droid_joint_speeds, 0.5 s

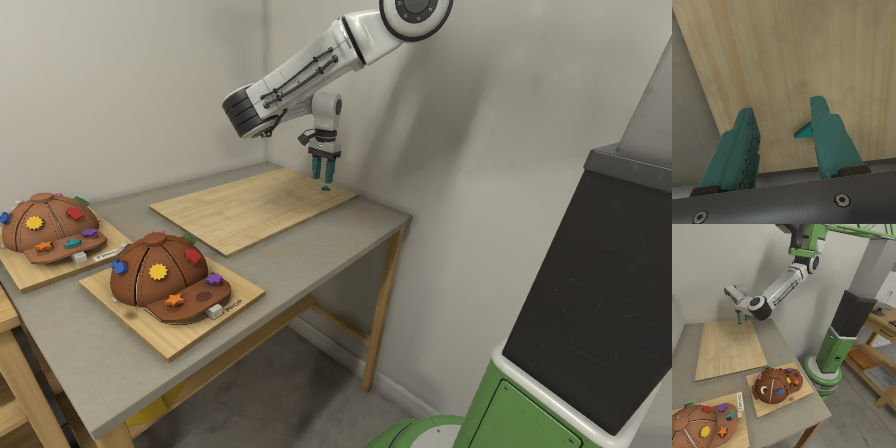R joints -45 56 98 103 -55 -91 13, 707 -110 927, 0 1 -100, 96 29 0, 42. Torso joints 579. Base. Camera -128 496 1304, 69 -56 -47, -59 -80 8

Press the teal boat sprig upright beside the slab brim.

[0.31, 0.01, -0.14, -0.25, -0.03, 0.03, 0.02, 0.56, 0.002, 0.000, 0.000, 0.000]
